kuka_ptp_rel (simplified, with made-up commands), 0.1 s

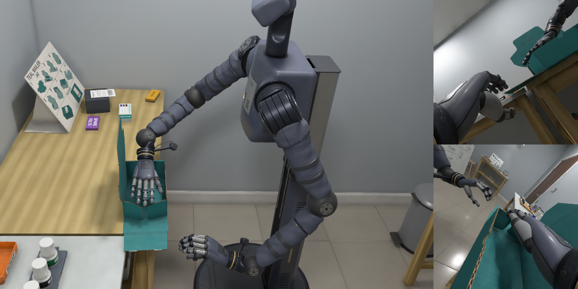R joints 40 21 -68 81 91 -43 -60, 452 79 836, -1 33 -94, 0 94 33, 30, tips 56 104 74, 27 144 97, 4 153 101, -18 145 97, -40 123 85. L joints -34 11 6 77 -6 63 17, 323 285 784, 91 -16 -37, -37 7 -93, 51, tips 15 -17 124, 21 -81 126, 4 -84 125, -13 -84 122, -28 -85 109. Torso joints 772. Base. Camera 396 1326 1880, -11 -83 -54, -99 9 7

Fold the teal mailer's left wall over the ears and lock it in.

R: PTP_REL {A1 -0.44, A2 -0.36, A3 0.19, A4 -1.25, A5 0.63, A6 0.00, A7 -1.55}
R: GRIP(29.0)
L: PTP_REL {A1 1.81, A2 0.55, A3 -1.22, A4 -2.79, A5 1.37, A6 1.86, A7 -0.91}
L: GRIP(57.2)
